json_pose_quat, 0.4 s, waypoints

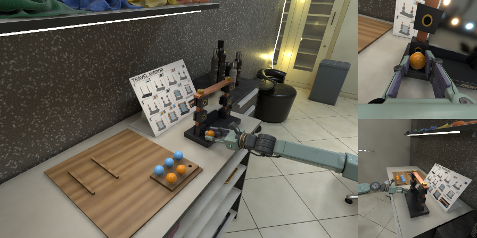R 812 -388 53, 96 -11 -26, -5 -97 23, 35. Base. Camera 445 393 625, 50 -71 -50, -81 -58 1
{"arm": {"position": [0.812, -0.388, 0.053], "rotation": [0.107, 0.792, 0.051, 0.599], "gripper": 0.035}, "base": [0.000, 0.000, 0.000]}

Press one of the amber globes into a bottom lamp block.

{"arm": {"position": [0.817, -0.387, 0.054], "rotation": [0.111, 0.790, 0.048, 0.601], "gripper": 0.025}}
